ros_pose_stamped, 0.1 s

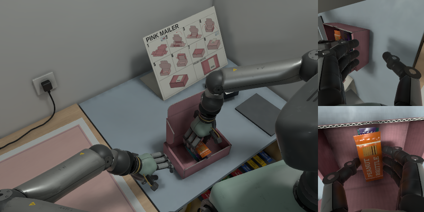R 530 -67 66, -1 11 -99, -19 98 11, 42, tips 0 -29 145, 23 29 147, 0 31 146, -23 32 147. L 457 114 86, 10 -64 -77, -10 76 -64, 47, tips 0 33 145, 23 -32 147, 0 -31 147, -23 -32 147. Base. Camera -78 323 1059, 63 -24 -74, -35 -94 0
right_pose: {position: {x: 0.5305, y: -0.0672, z: 0.0662}, orientation: {x: 0.095, y: -0.994, z: -0.055, w: 0.001}}
right_gripper: {position: 0.0425}
right_thumb: {thumb_x: 0.0000, thumb_y: -0.0294, thumb_z: 0.1448}
right_index: {index_x: 0.0230, index_y: 0.0290, index_z: 0.1466}
right_middle: {middle_x: 0.0000, middle_y: 0.0307, middle_z: 0.1465}
right_ring: {ring_x: -0.0230, ring_y: 0.0321, ring_z: 0.1466}
left_pose: {position: {x: 0.4566, y: 0.1143, z: 0.0864}, orientation: {x: -0.067, y: 0.937, z: -0.341, w: 0.031}}
left_gripper: {position: 0.0470}
left_thumb: {thumb_x: 0.0000, thumb_y: 0.0332, thumb_z: 0.1450}
left_index: {index_x: 0.0230, index_y: -0.0317, index_z: 0.1468}
left_middle: {middle_x: 0.0000, middle_y: -0.0315, middle_z: 0.1468}
left_ring: {ring_x: -0.0230, ring_y: -0.0321, ring_z: 0.1469}
base: {forward: 0.0000, left: 0.0000, turn_left: 0.000}

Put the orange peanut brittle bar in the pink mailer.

right_pose: {position: {x: 0.5301, y: -0.0677, z: 0.0509}, orientation: {x: 0.095, y: -0.994, z: -0.055, w: -0.001}}
right_gripper: {position: 0.0276}
right_thumb: {thumb_x: 0.0000, thumb_y: -0.0235, thumb_z: 0.1435}
right_index: {index_x: 0.0230, index_y: 0.0249, index_z: 0.1460}
right_middle: {middle_x: 0.0000, middle_y: 0.0281, middle_z: 0.1461}
right_ring: {ring_x: -0.0230, ring_y: 0.0286, ring_z: 0.1463}
left_pose: {position: {x: 0.4559, y: 0.1139, z: 0.0867}, orientation: {x: -0.066, y: 0.937, z: -0.341, w: 0.031}}
left_gripper: {position: 0.0479}
left_thumb: {thumb_x: 0.0000, thumb_y: 0.0336, thumb_z: 0.1450}
left_middle: {middle_x: 0.0000, middle_y: -0.0311, middle_z: 0.1468}
left_ring: {ring_x: -0.0230, ring_y: -0.0318, ring_z: 0.1469}
